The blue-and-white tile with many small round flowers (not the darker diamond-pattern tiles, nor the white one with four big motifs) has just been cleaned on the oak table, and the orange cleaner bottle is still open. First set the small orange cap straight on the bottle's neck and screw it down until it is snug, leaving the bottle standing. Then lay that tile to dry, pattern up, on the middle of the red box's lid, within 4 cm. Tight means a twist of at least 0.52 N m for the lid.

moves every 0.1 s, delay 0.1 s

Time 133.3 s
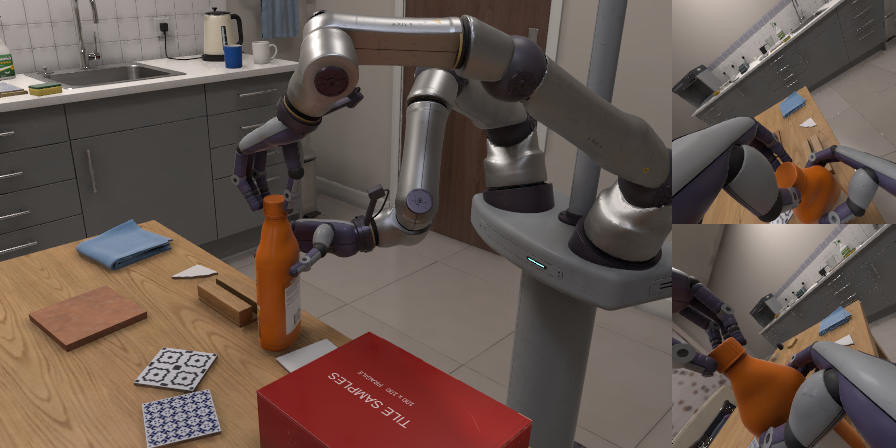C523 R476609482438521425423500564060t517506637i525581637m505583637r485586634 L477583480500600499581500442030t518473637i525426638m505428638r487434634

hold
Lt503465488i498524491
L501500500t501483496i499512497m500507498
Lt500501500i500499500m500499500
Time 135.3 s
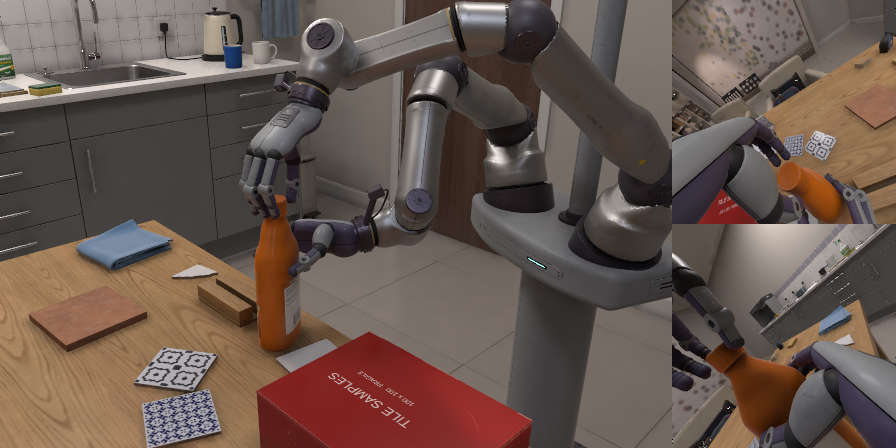C523 R475609482438521425423500564060t517506637i525582637m506583638r485586634 L477582479500600501555499584051t516483637i526415638m505415638r485415634

Ri500482496m500489497r499494499 L500500499499482500500
Ri500482496r499495499
Ri500482496r499495499 L500500501500498500500
Ri500482496r499495499 L500500500
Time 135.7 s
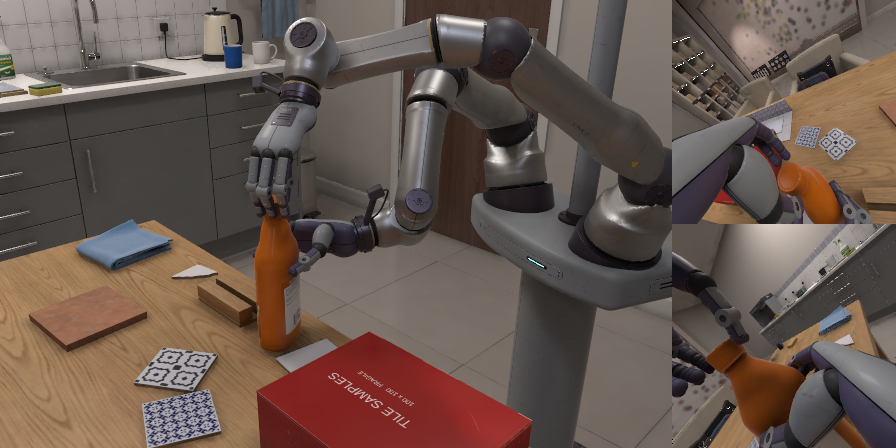C523 R475609482438521425423500564060t517506637i525582637m505583638r485586634 L477582479500600500534500594051t516483637i526415638m505415638r485415634

Ri500482496r499495499
Ri500483496r499495499 Lt500495500i500505500m500505500r500505500
Ri500483497r499495500
Ri500483497r499495500 L500501500t500495500i500505500m500505500r500505500
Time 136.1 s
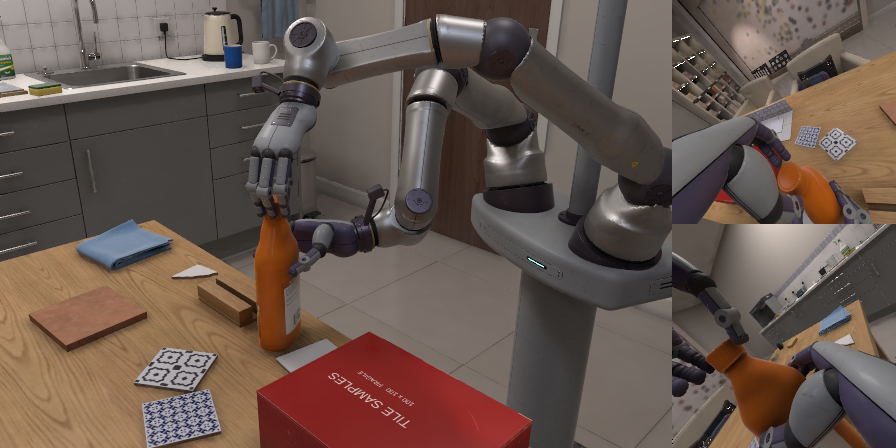C523 R475609482438521425423500564060t517506637i525582637m505583638r485586633 L477582479500600500534500594046t516480637i525418638m505417638r485417634

Ri500483497r499495500 Lt500496500i500505500m500505500r500505500
Ri500482496r499495499 Lt500501500i500505500m500505500r500505500
Ri500482496r499495499 Li500505500m500505500r500505500
Ri500482496r499495499 Li500505500m500505500r500505500
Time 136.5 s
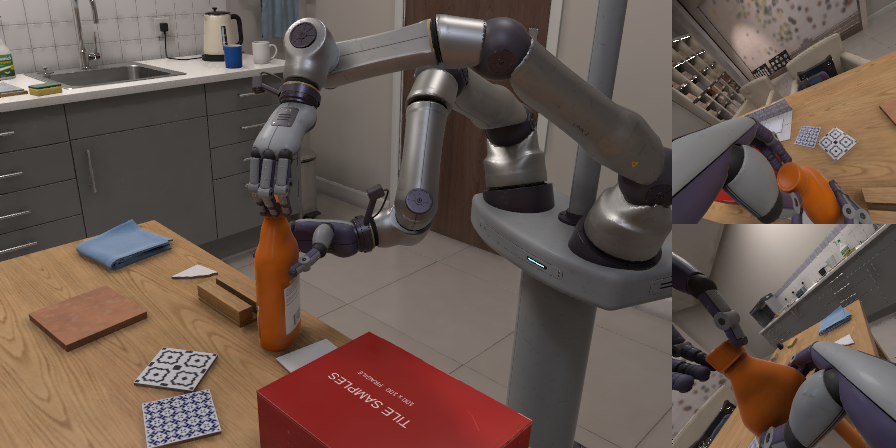C523 R475609482438521425423500564060t517506637i525582637m505583638r485586634 L477583479500600500534500594038t516478637i525423638m505423638r486423634

Ri500483497r499495499 Li500505500m500505500r500505500
Ri500483497r499495499 Li500499500m500505500r500505500
Ri500483497r499495499 Li500499500m500505500r500505500
Ri500482496r499495499 Lm500505500r500505500
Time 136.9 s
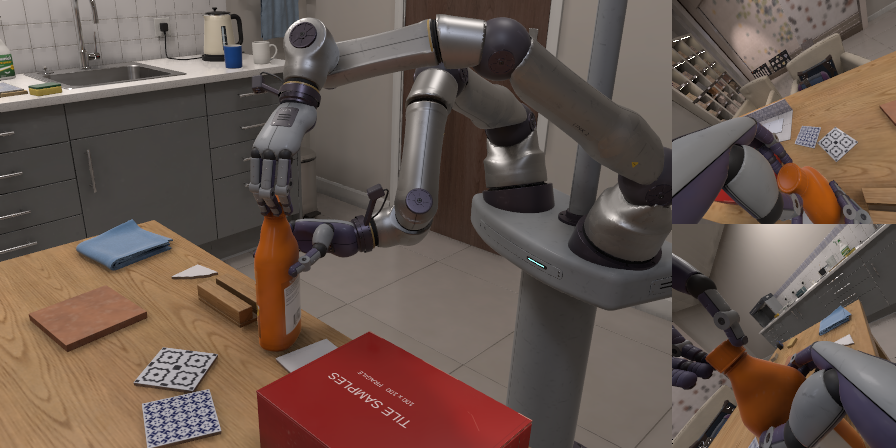C523 R475609482438521425423500564060t517506637i525582638m505583638r485586634 L477583479500600500534500594035t516480637i525426638m505430638r486430634

Ri500482496r499495500 Lt500497500i500501500m500501500
Ri500482496r499495500 Lt501486498i499507498m500503498
Ri500483497r499495500 Lt501479496i499511497m500505497
Ri500483497r499495499 Lt501479495i499511497m500507497
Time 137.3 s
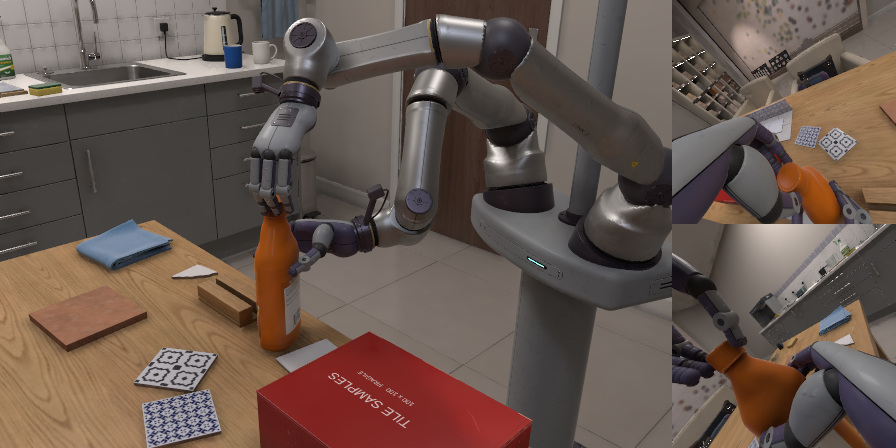C523 R475609482438521425423500564060t517506637i525582637m505583638r485586634 L477583479500600500534500594033t517478637i524426638m505431638r487434634

Ri500483497r499495499 Lt502476494i499513496m500508497
Ri500482496r499495499 Lt502473492i499516495m500509496
Ri500482496r499495499 L500501500t502474493
Ri500482496r499495499
